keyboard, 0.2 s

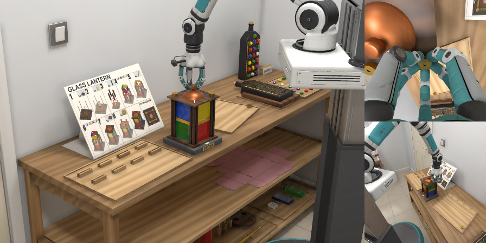R 51 764 2168, 0 100 -1, 26 1 97, 18, tips 0 -17 145, 17 -5 146, 10 13 145, -10 13 145, -16 -5 146. Base. Camera 988, 0 39 92, 100 -1 0

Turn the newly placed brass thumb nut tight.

> e5 x15
